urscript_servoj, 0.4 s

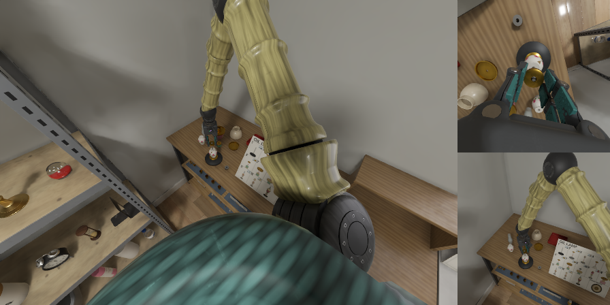R joints 126 17 -4 102 -18 -22 29, 712 -389 180, 0 0 -100, 49 87 1, 34. Torso joints 794. Base. Head -39 50. Camera 111 -49 878, 50 -40 -76, -62 -78 0
servoj([2.1934, 0.3050, -0.0670, 1.7888, -0.3089, -0.3899, 0.5109])
rq_move(177)
set_torso([0.794])
set_base([0.000, 0.000, 0.0000])
set_head([-0.6734, 0.8683])

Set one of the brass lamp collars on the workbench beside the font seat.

servoj([2.2602, 0.3454, -0.0931, 1.8199, -0.3427, -0.4195, 0.4990])
rq_move(188)
set_base([0.000, 0.000, -0.0004])
set_head([-0.6720, 0.8668])
